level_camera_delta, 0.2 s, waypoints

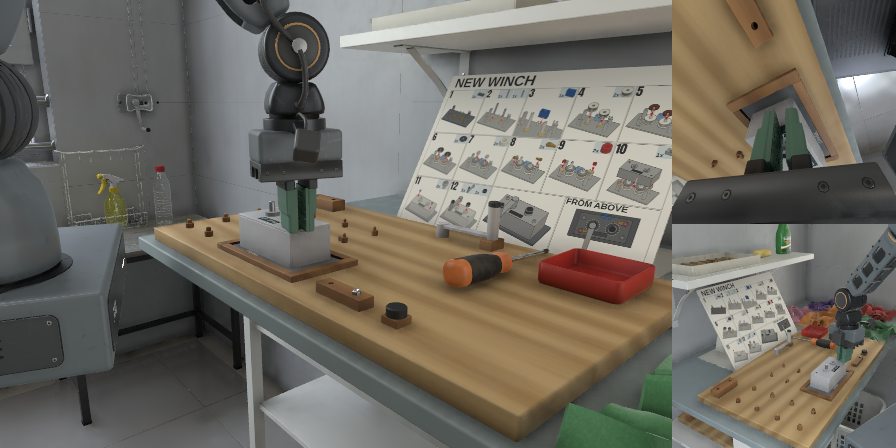R -46 134 575, 1 100 0, -93 1 -37, 8. Camera 219, 0 24 97, 100 0 0

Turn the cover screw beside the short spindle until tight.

R495500500500557501493
